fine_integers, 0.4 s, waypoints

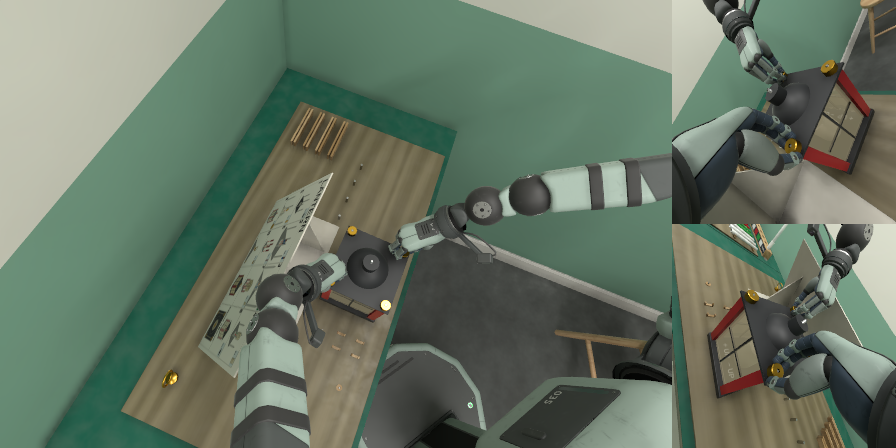R 468 -21 192, 2 6 -100, 33 94 6, 15, tips 11 25 104, 20 52 105, 5 52 105, -8 34 50. L 499 152 191, 2 -7 -100, -18 98 -7, 14, tips 12 -25 104, 21 -52 106, 5 -51 105, -8 -34 51. Base. Camera 388 274 880, 28 -27 -92, -53 -85 8
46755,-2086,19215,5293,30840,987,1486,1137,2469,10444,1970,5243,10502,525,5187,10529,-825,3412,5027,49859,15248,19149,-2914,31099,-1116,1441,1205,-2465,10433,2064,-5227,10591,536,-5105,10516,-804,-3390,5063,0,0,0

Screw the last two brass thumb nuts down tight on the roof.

46736,-2084,19131,17060,25925,817,64,1441,3812,10057,1896,4821,10382,510,4559,10228,-825,3462,4825,49643,15184,19163,10066,29926,-1121,19,1515,-3562,10083,1903,-4376,10343,523,-4561,10281,-803,-3440,4786,-6,16,2
